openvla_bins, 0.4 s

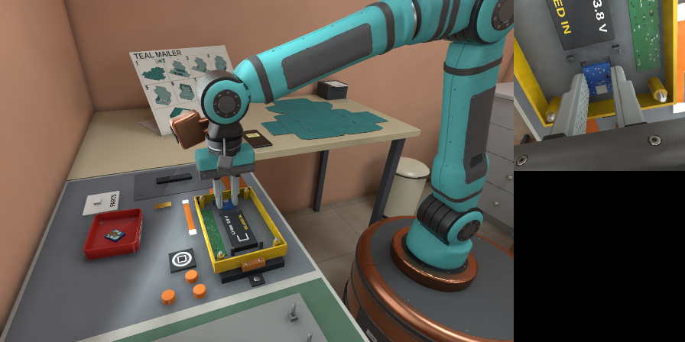R -65 63 612, -1 87 49, -94 16 -30, 23. Base. Camera 395, 2 -87 -49

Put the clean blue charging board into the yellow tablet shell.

128 130 129 128 128 128 0 128 128 128
